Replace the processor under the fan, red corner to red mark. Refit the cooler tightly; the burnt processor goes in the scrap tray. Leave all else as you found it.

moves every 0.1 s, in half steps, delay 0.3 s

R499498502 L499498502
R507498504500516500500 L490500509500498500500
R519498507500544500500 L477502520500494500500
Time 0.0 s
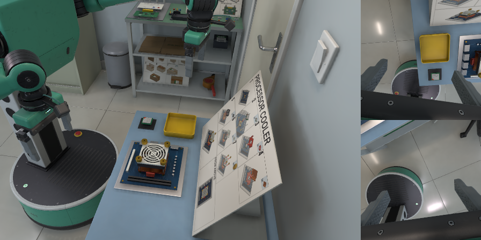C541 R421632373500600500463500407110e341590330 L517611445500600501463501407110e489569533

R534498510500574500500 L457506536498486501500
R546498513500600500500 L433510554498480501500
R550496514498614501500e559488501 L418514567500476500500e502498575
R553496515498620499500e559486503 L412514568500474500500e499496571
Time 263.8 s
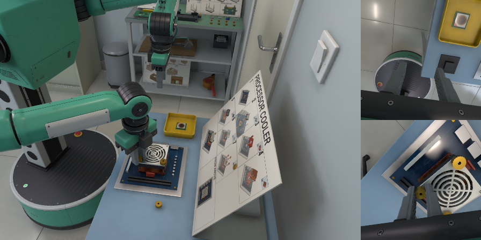C541 R475653379499600500571500570016e392595340 L489637459500600500488500401049e491579552

R501498502499620498500
R501498502499620498500
R501498502501612498500e505496503
R501498502499570498500
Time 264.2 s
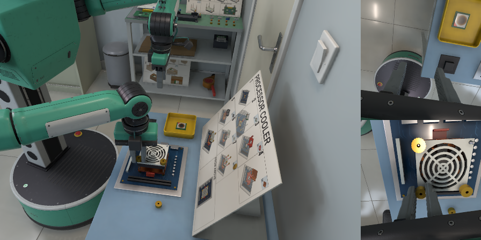C541 R475654379500600500600500491016e392594340 L489637459500600500488500401049e491579552

R501498502499528498500
hold
R501498502499500498500
hold
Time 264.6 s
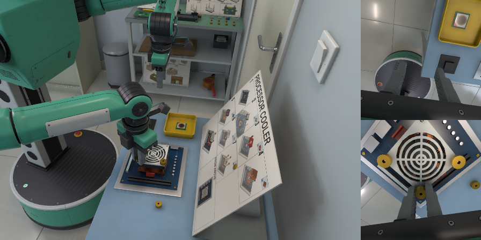C541 R475654379499600500575500434016e392593340 L489637459500600500488500401049e491579553

R501498502499492498511
R501498502500452500500
R500498500500408500500
R498498501500386500500
R498496501500380500500
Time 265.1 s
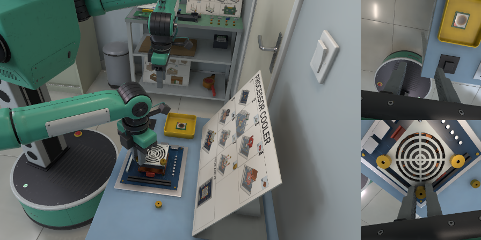C541 R475654379500600500575500434020e392594340 L489637459500600500488499401049e491579553

R499498502498380501500e505498503
R499498502498380501500
R499498502500380500500
R498498501501380502500
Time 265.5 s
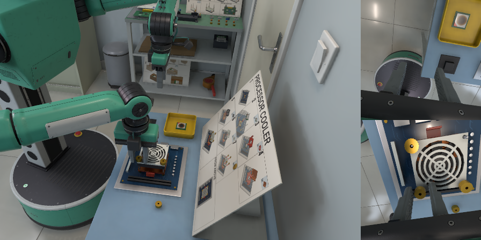C541 R476653378500600500600500502027e392595340 L489637459500600500488499401049e491579553

R498498501498380501500
R499498502498380501500e505498503
R499498502500382500500
R498496501501382502500
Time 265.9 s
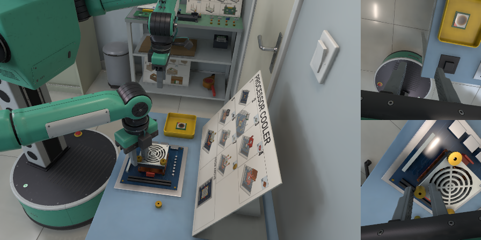C541 R476654378500600500564500577027e392595340 L489637459500600500488499401049e491579553

R498498501501382502500
R501498502500380500500
R501498502500380500500e502500501
R498498501498380501500
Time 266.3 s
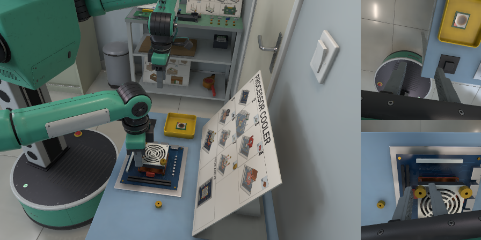C541 R475653379500600500483500599027e392595340 L489637459500600499488499401049e491579553

R498496501498382501500
R499498502499382502500
R499498502501380502500
R499498502501380502500e505498503
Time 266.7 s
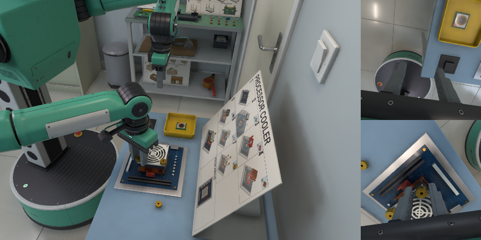C541 R476654378500600500414500551027e392595340 L489637459500600500488499401049e491579553

R498498501500382500500
R498498501498382501500
R498498501498380501500
R499498502499380502500
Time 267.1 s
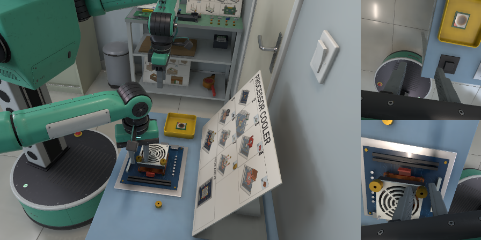C541 R476654379500600500405500468027e392596340 L489637459500600500488500401049e491579553

R499498502501382502500
R499498502501388502500e505500503
R498498501500430500500
R498498501498472501500
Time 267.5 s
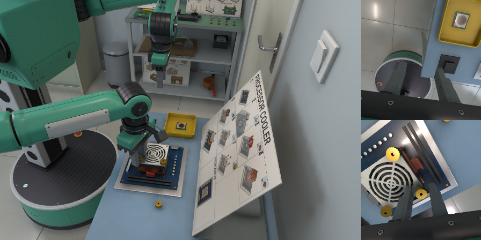C541 R476653378500600499462500407027e392596340 L489637459500600500488500401049e491579553

hold
hold
R499498502501548498482
R499498502501596498500
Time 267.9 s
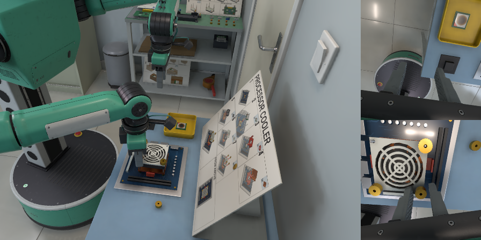C541 R475653378500600500515500401027e392596340 L489637459500600500488500401049e492579553

R499498502502618499500e505498503
R499498502502618499500
R499498502500618500500
R499498502499620498500
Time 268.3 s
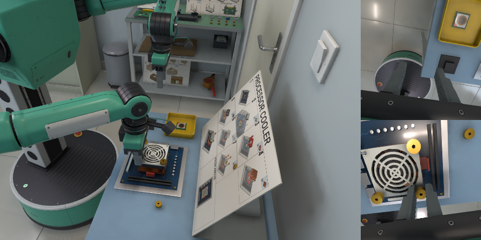C541 R476654378500600500482500402016e391596340 L489637459500600500488500401049e492579553

R499498504499620498500e507498504
R499498504501618498500
R499498504501618498500
R501498504501618498500
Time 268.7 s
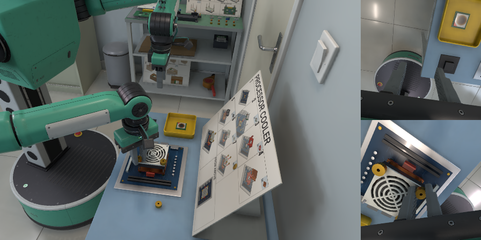C541 R475654378500600500414500449016e392596340 L489637459500600500488500401049e491579552

R501498504501620498500e502498501
R501498504499618498500
R501498504499618498500
R503498503499614498500
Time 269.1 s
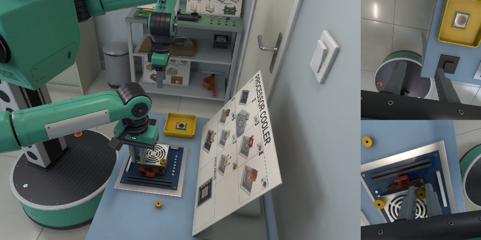C541 R475654378500600500405500532016e392596340 L489637459500600500488499401049e491579552

R503498503499594496500
R503498503499572496500
R503498503499558498500e502496501
R502498501499554498500
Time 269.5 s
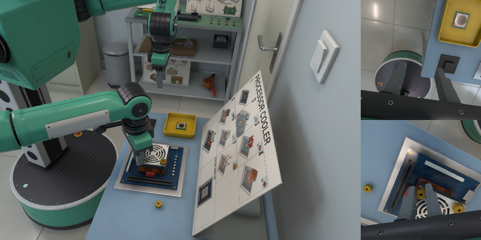C541 R475654378499600500460499592016e392595340 L489637459500600500488500401049e491580552

R502498501499554498500
R502498501499554498500
R502498501499556498500
R502498501499556498500
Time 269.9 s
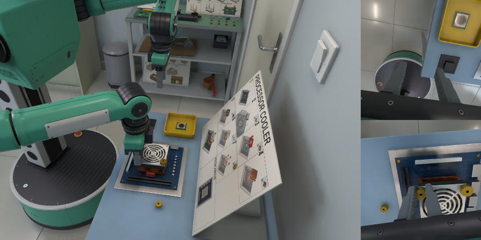C541 R475654379499600500506500600016e392595340 L489637459500600500488500401049e491579552

R502498501499556498500
R502498501499554498500
R502498501499554498500e505494503
R502498501499552496500
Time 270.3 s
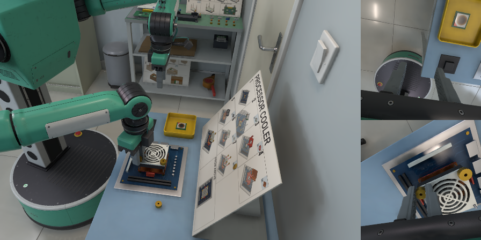C541 R475654379499600500545500589016e392595340 L489637459500600500488500401049e492579553

R502498501499542496500
R502498501499528498500
R502498499499520498500
R502498499499518498500
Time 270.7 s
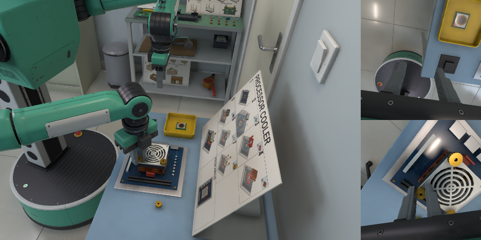C541 R475654379499600500575500566016e392594340 L489637459500600500488499401049e492579552

R502498499499520498500
R502498499499520498500
R499498502500494500500
hold
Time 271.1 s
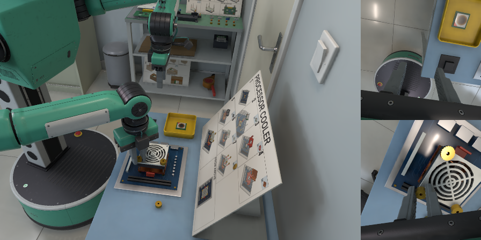C541 R475654379500600500585500553016e392594340 L489637459500600500488499401049e492579552

hold
hold
hold
R498498501500498500511
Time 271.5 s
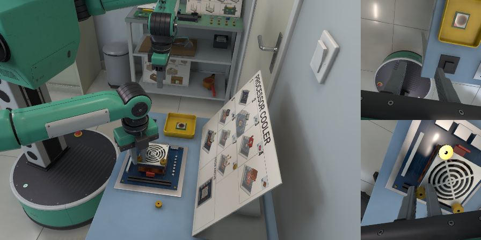C541 R475654379500600500586500551016e392595340 L489637459500600500488500401049e492579552

hold
hold
hold
R499492502500492500500
R499478502500478500500
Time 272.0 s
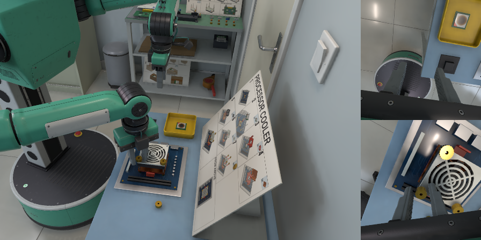C541 R475654379500600500586500552027e392595340 L489637459500600500488499401049e492579553

R503470497500462500500
R510470484500448500500
R521480465500434500500
R535488442500414500500
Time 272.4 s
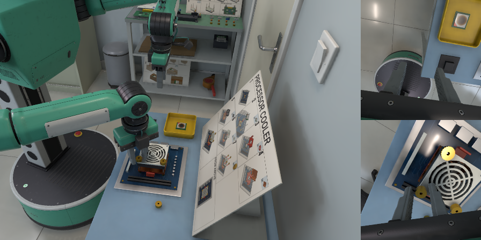C541 R475652379500600500582500558027e392594340 L489637459500600500488500401049e492579553

R542496425500398500500
R547500419498390501500e527500515
R544510424498388501500e525504515
R537522437499386498500e527510515
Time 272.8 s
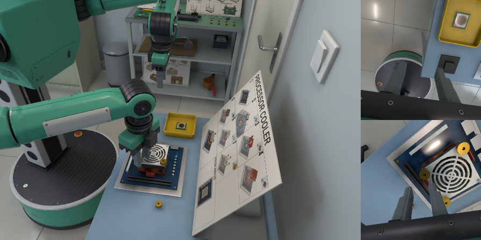C541 R480648371500600500546500589027e393593341 L489637459500600499488499401049e492579553

R526542455499386498500
R516562470498390499500
R508564485498406501500
R503552495500430500500
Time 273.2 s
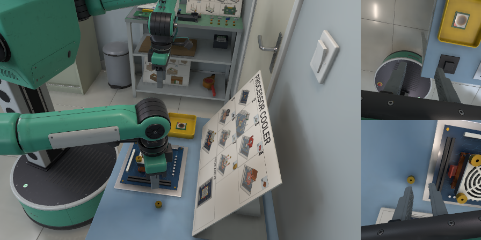C541 R489650356499600501469499595027e397594343 L489637459500600499488499401049e491579553

R500530500500458500500
R499512502
hold
R499498502499500498500
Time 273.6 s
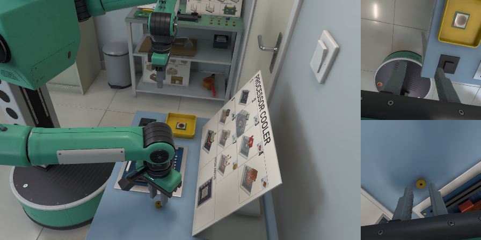C541 R491663351500600500417500555027e399600344 L489637459500600499488499401049e491579553

hold
hold
R498506501
R498516501
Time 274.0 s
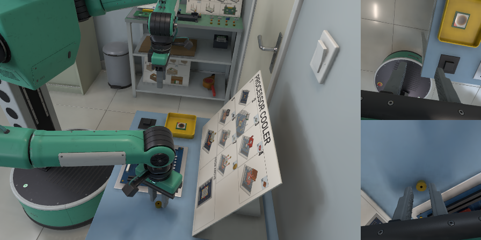C541 R491665352500600500413500549027e399601344 L489637459500600499488499401049e491579553

R498520501
R496518501
R496510501
hold
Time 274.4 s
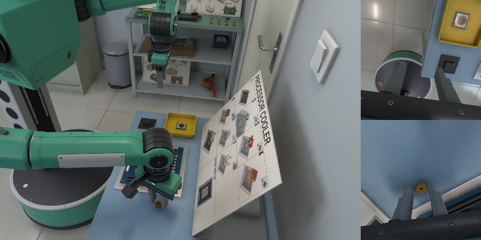C541 R491666351500600500413500549027e399602344 L489637459500600500488499401049e491579553

R501498502
hold
R499498502500500500483
hold
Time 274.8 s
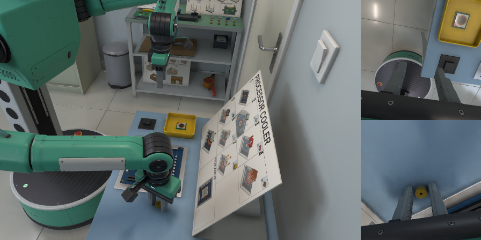C541 R491669351500600500413500549027e399603344 L489637459500600500488500401049e491579553

hold
hold
R499494502
R499482502500498500493
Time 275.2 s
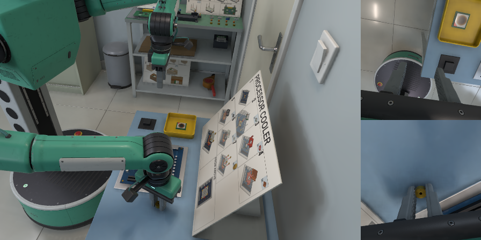C541 R491669351500600500413500549016e399603344 L489637459500600500488500401049e491579553

R499466502500490500500
R499440502498458501500
R500418506498426501500
R500416521501404502504
R502428541501394502500
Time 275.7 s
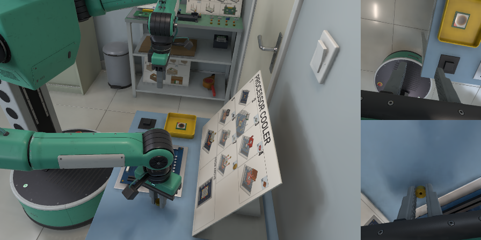C541 R491665351500600500410500543016e399602344 L489637459500600500488500401049e491579553

R506454567499392502500
R509474587499392502500e527486519
R510490602501394502500e534492523
R510496608500394500500
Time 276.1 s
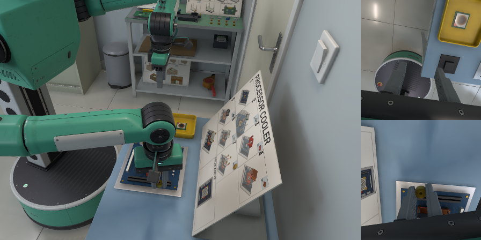C541 R492650357500600500403500475016e399595344 L489637459500600500488500401049e491579553

R509500606500398500500
R510498602501402502500
R509500585501416502500
R504504563500434500500
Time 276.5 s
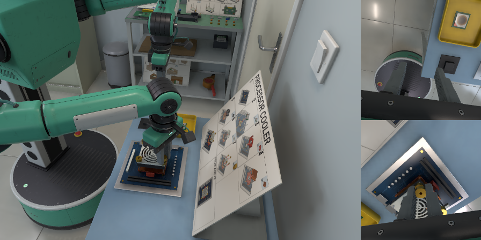C541 R494648377500600499448500415017e405593348 L489638459500600500488500401049e492579553

R502510535500462500500
R498514515
R499510502
hold
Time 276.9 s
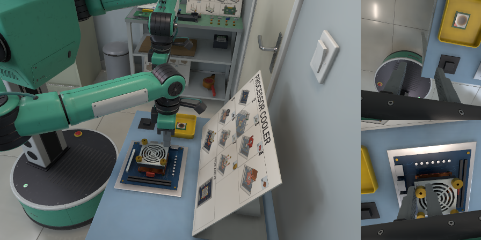C541 R496649393500600500501500400017e412594353 L489637459500600499488499401049e492579553

R498498501
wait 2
R498500501
R498504501
R496508501
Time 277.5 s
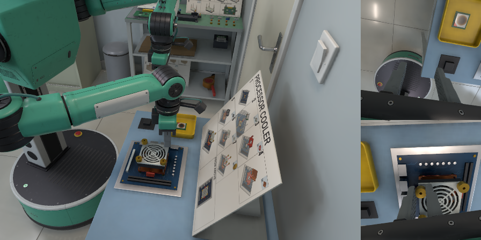C541 R496650394500600500502500400017e412595354 L489637459500600499488499401049e491579553

R496508501
R498506501
R498504501
R499502502
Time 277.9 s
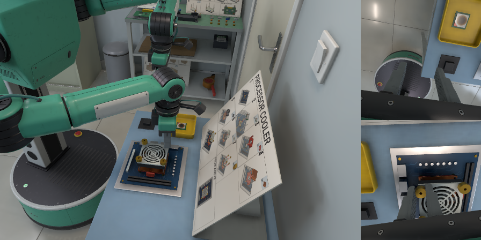C541 R495652394500600500502500400017e412595354 L489637459500600499488499401049e491579553

hold
hold
R499500502499546498500
R499500502499592498500
R499500502501614498500e502500501
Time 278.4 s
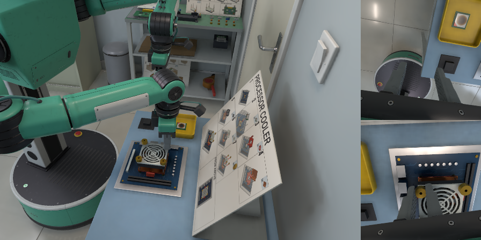C541 R495653394500600500502500400016e412596354 L489637459500600499488499401049e492579553

R499500502502618499500
R499500502501616498500
R499500502501616498500
R499500502501616498500
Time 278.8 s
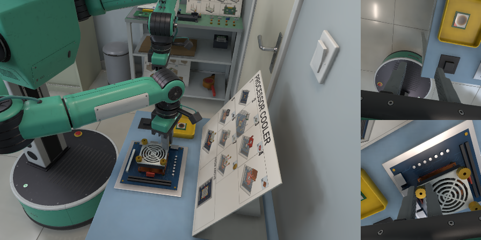C541 R496653394500600499452500412016e412596354 L489637459500600500488500401049e492579552

R499500502502616499500
R499500502501616498500e503494503 Le499502498
R499500502501616498500
R499500502501616498500
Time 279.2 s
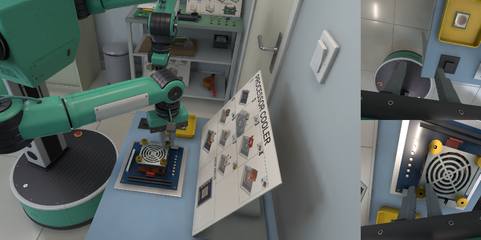C541 R496653394500600500403500478016e412596354 L489637459500600500488500401049e492578552

R499500502501614498500
R499500502501616498500
R499500502499616498500
R499500502499616498500
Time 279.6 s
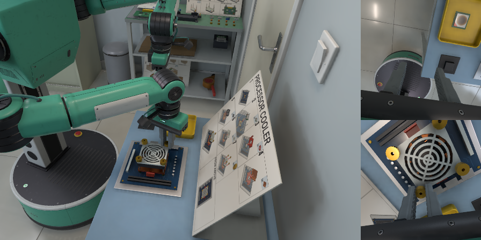C541 R496653394500600500418500557016e412595354 L489637459500600499488499401049e492578553

R499500502499618498500e503496503 Le499502498
R499500502501616498500 Le501512496
R499500502501616498500
R499500502499616498500
